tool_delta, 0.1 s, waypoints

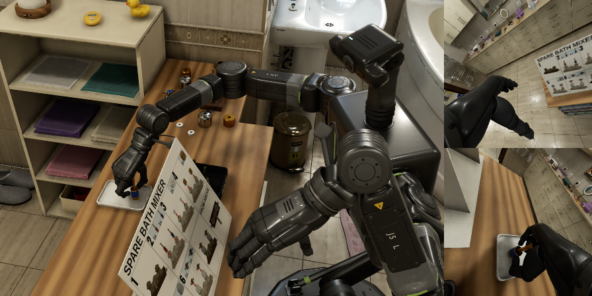R -232 1011 1020, 0 100 0, -67 0 -74, 14, tips 17 26 107, 17 67 108, 7 43 74, -10 40 66, -21 39 60. L 91 624 498, 0 100 0, 99 0 16, 96, tips 15 12 123, 21 -106 124, 4 -106 125, -13 -107 122, -28 -104 102. Base. Camera 1838, 1 64 77, 100 -2 0

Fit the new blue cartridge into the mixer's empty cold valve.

R500500499500501501494t500505499i500495500m500500500r500499499l500500500 L500500500500500500500 B500500500
